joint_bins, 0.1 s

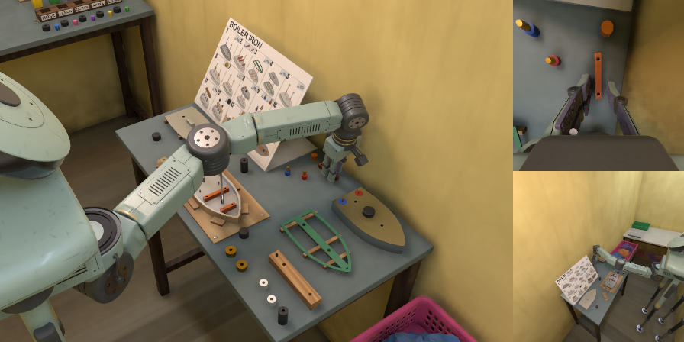R joints -26 101 96 48 91 94 65, 924 83 24, 7 22 -97, 99 7 9, 26. Torso joints 604. Base. Camera 122 -726 1023, 41 62 -67, 83 -55 0

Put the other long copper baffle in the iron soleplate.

128 128 128 128 128 128 128 17 128 128 128 128
